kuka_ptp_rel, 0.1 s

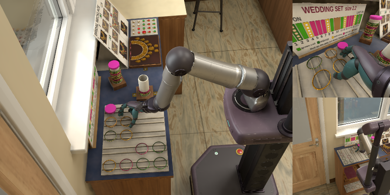R joints -6 59 -15 111 9 -38 60, 605 -75 35, 50 28 -82, 57 -82 7, 69, tips 15 5 125, 24 89 125, 6 89 125, -10 40 66, -21 39 60. Torso joints 767. Base. Camera 451 798 1297, 3 -62 -78, -100 3 -6

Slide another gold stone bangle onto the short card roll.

PTP_REL {A1 0.05, A2 0.19, A3 0.06, A4 -0.03, A5 0.03, A6 -0.18, A7 -0.01}
GRIP(59.6)
